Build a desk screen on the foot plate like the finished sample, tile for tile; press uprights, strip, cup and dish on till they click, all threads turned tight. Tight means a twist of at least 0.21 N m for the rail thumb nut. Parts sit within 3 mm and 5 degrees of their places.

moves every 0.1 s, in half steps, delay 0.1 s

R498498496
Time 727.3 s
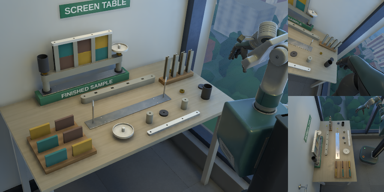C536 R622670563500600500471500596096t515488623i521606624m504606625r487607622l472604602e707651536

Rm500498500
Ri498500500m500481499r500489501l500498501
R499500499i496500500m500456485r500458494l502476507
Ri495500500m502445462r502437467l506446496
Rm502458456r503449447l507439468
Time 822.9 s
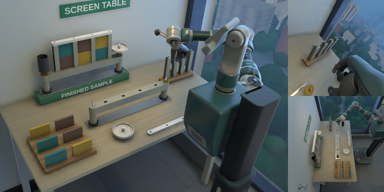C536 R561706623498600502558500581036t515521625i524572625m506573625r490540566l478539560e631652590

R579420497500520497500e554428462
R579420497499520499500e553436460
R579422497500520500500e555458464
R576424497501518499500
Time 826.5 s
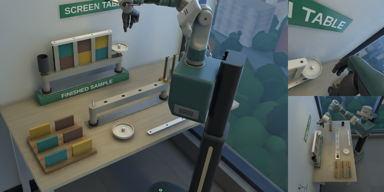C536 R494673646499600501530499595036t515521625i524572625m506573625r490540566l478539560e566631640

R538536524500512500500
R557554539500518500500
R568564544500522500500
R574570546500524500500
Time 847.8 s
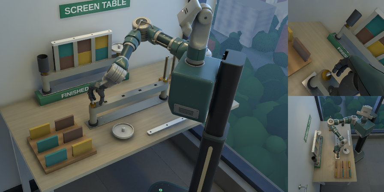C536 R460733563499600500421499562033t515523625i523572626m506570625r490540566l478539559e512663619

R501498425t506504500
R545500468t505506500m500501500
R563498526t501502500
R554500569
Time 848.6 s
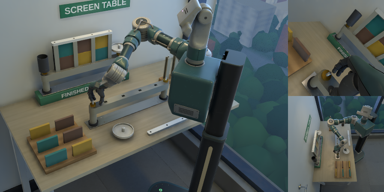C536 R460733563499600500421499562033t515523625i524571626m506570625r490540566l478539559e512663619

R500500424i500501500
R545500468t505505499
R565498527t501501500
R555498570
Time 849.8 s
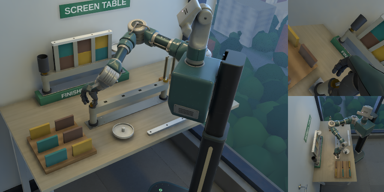C536 R455734556499600501421499561034t515522625i524571626m506571625r490540566l478539559e508664614

Rt499500500
Rt498499500
hold
Rt499504500i500494500m500496500
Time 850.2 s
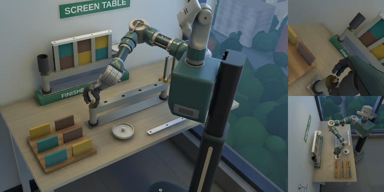C536 R457733558499600500421499562033t516523624i524571626m506571625r490540566l478539559e509663615

hold
R501500499t500501500i500494500m500496500
R501500499t500499500i500494500m500496500
Ri500494500m500496500
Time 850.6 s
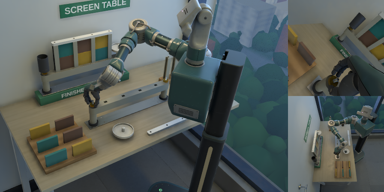C536 R457733557499600500421499562027t515524625i524565626m506567625r490540566l478539559e509663615

Ri500494500m500496500
Ri500499499m500496500
Rm500498500
Rt501514497i498492497m500496498r500500499
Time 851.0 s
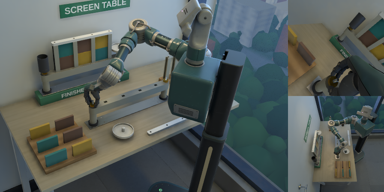C536 R457734558499600500421499562024t515523625i524561626m506563625r490540566l478539559e509663615

Rt502526493i497486496m500490496r500500497l501500497
Rt502525492m499490495
Ri498486495m499489495r500500497
R501500499500506500500r500500497l501500498
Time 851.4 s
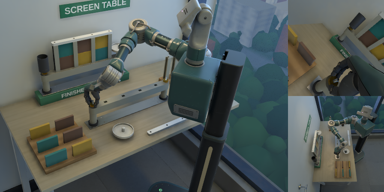C536 R457734558499600500421499562020t515526624i524560626m506563625r490540564l479539557e509663615

R501500499500518500500t502523493r500500497l501500498
R500500497501526499500r500500497l500500498
R500500497501528499500r500500497l500500498
R500500497500528500500t504527491i496486495m500487494l500500498
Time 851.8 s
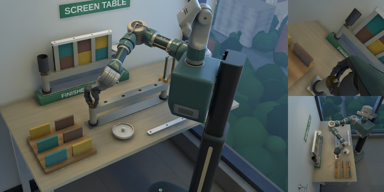C536 R457734558499600501428499570020t514526624i525558625m506563625r490540561l479539554e507664613

R501500499500528500500t506530489i496485494m500485493r500501497l500501498
R501500499500526500500t508533487i496484493m499483492
R501500499500528500500l500501499
R501500499500528500500t511533488i496484494r499501499l500501499
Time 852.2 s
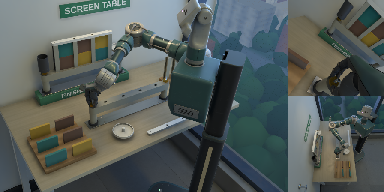C536 R457734557499600500445499583019t510526624i525557625m506563625r490541557l479540552e504666609

R500500500500528500500
R500500500500524500500
R501500499500518500500t513533487i495484493r500501499l500501500e492494485
R501500499501512501500
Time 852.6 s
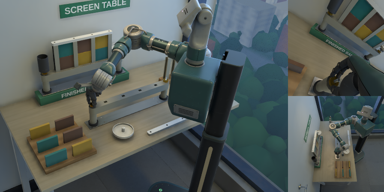C536 R457734557499600500461500592018t509527624i525557625m505563625r490542557l478541551e503667606

R501500499501510499500e495490490
R503500500501510499500t515533487
R503500500500510500500e497488492
R503500500500510500500
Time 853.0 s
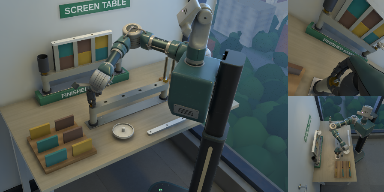C536 R457733558500600500467499595019t510526624i523558626m505563625r490542556l478542551e502665604

R503500500500510500500
R501500499500510500500
R501500499500510500500
R503502500500510500500e495500490
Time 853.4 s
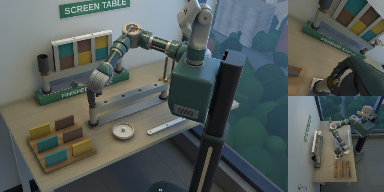C536 R457733558499600500473500596019t511526624i523558626m505563625r490542556l478542551e501664603

R503502500501512501500e497490492
R503500500503512500500t515533487i497482492r500501500
R503502500501510499500
R503502500500510500500e497494492
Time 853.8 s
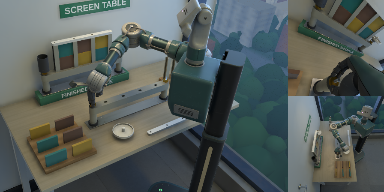C536 R457733558499600501480499598019t512526624i524558626m505563625r490543556l478542551e500663601

R503500500500512500500e497494492
R501500499500512500500
R501502499500510500500
R503500500500510500500
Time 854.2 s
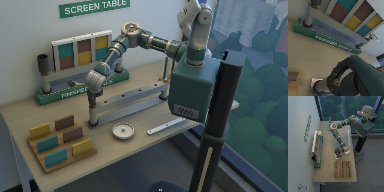C536 R457733558499600500487500599019t513526624i525558625m505563625r490543556l478542551e500662600

R503500500501512499500e497496492
R501502499503512500500
R503502500501510501500t515534486e495494487
R503502500500510500500
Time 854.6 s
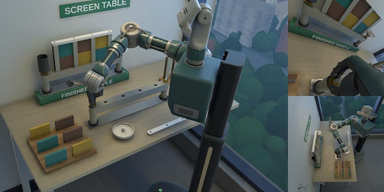C536 R457733558500600501492499600019t512526624i525558625m505563625r490543556l478542551e499662598

R501500499500500500500
hold
hold
hold
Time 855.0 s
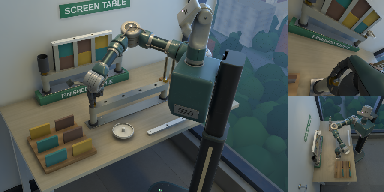C536 R457733558499600500493500600019t513526624i525558625m504563625r490543556l478542551e499661598

hold
R501498499t514531488m500484492
Rt507514496i498492497m500493497
R501496499t500499500i500501500m501500500
R501494499t500499500i500501500m500501500
R501488499t501499500i500502500m500502500
R501478499500500500500t501501500i499500500m500500499e503480500
R503458503500490500500t501499500i500502500m500502500
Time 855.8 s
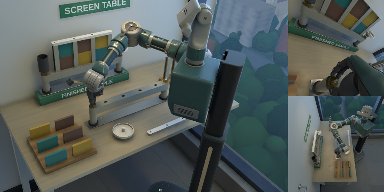C536 R457732558499600500493500600023t513524624i525560626m505564625r490543556l478542551e500660598

R503438508501480501500t501495500i500512500m501508500r500500503l500500503
R510440525501470501500i500513499m501509500r500498506l501498505
R513458542500466500500t501497500m501506500r500499504l501497504
R518492560501464499500i499504500r500498505l501498504
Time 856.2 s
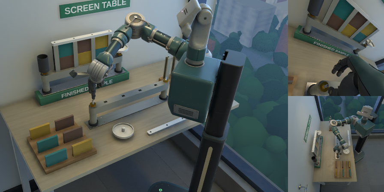C536 R458721562499600501477499597036t514520624i525571625m506572625r490542560l478541555e503651603

R520518567501468499500r500498504l500500502
R518528557500476500500l500500503
R514524540500484500500r500500502
R509516519500490500500
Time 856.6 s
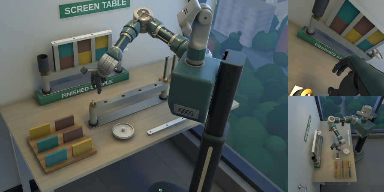C536 R461723574499600500459499591038t515520624i524573625m506573625r490540565l478540558e513650617

Rr500500501
hold
hold
B497499497
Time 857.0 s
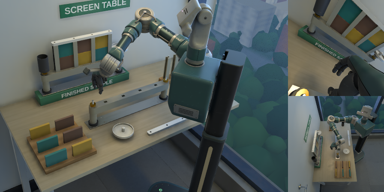C536 R462725576499600500455499589038t515520624i524573625m506573625r490540566l478539559e515651620

B487498488
B472495475
B457493463
R508494497 B446491453
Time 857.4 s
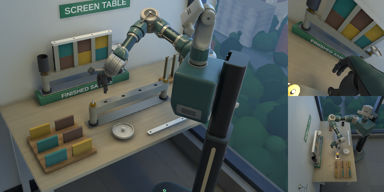C536 R468726579500600500458500591038t515520624i524573625m506573625r490540566l478539559e523651621

B440491448
B438491446
B441492448
B447493453
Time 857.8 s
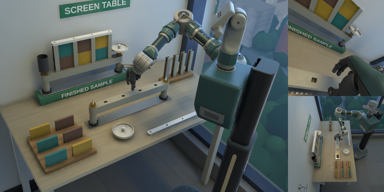C536 R508725589499600500474499596038t515520624i524573625m506573625r490540566l478539559e562651622

B457494461
B470495473
B485498486
hold
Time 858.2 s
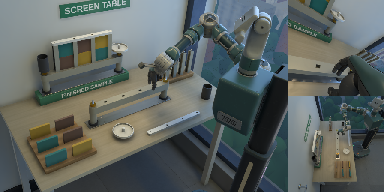C536 R530725592499600501483499599038t515520624i524573625m506573625r490540566l478539559e592651618

hold
hold
hold
hold
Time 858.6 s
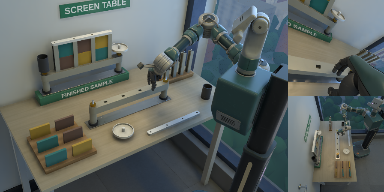C536 R530726592500600500484500599038t515520624i524573625m506573625r490540566l478539559e593651618

hold
hold
hold
R506498508500492500500
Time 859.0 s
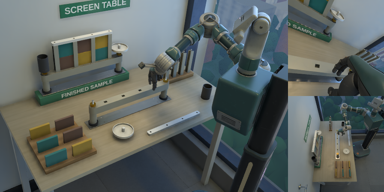C536 R531725592499600501484499599038t515520624i524573625m506573625r490540566l478539559e594651618

R515498519500484500500
R524498533500476500500
R527498541500470500500
R529498545500466500500
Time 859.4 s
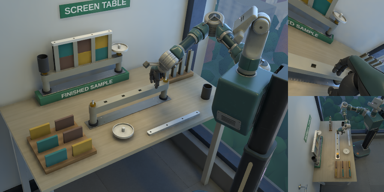C536 R534725598500600500471500596038t515520624i524573625m506573625r490540566l478539559e600650621

R530498544501464501500
R530496544501464501500
R530496544501466499500
R530496544501466499500
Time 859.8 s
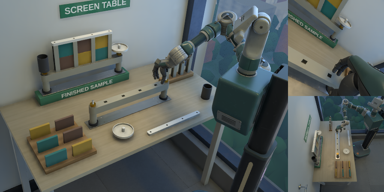C536 R540725606499600500450499587038t515520624i524573625m506573625r490540566l478539559e618650628

R529498545501466501500
R530498544501466501500
R527498541500470500500
R521496533500476500500
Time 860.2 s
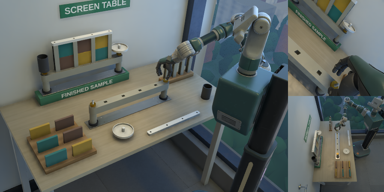C536 R547725617500600501428499570038t515520624i524573625m506573625r490540566l478539559e637653631

R514496521500484500500
R506498508500490500500
R503500500e507496498
R501500499
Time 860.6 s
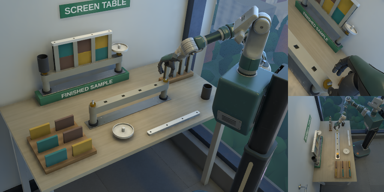C536 R550724622500600501421499562038t515520624i524573625m506573625r490540566l478539559e646654631

hold
R500502497
R503514497
R503528497500502500500
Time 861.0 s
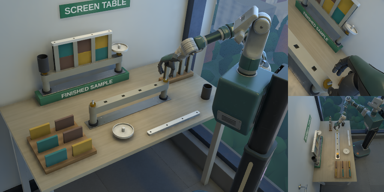C536 R550725622500600501421499561038t515520624i524573625m506573625r490540566l478539559e646654631

R503536497
R501536499t500502500i500497500m500498500
R501526499t500504500i500495500m500496500
R500516497t500504500i500495500m500496500
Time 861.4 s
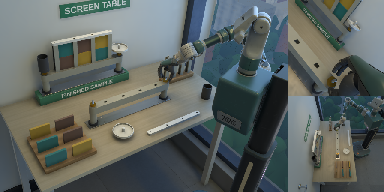C536 R550732622500600500422500562036t515521624i524571625m506572625r490540566l478539559e644657631

R501510496t500504500i500495500m501496500
R500506497t500503500i500495500m501496500
R500502497t500503500i500495500m500496500
R500500497t500499500i500494500m500496500
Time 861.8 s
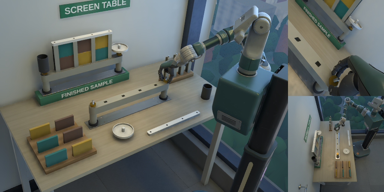C536 R550734622500600500422499562026t515525624i524565626m507567625r490540566l478539559e644658631

R500500497i500494500m500495500
Rt501506499i499497499m500498499
Rt502520495i498492497m499493497r500501498l500500498
Rt503532489i497487494m499488494r500500497
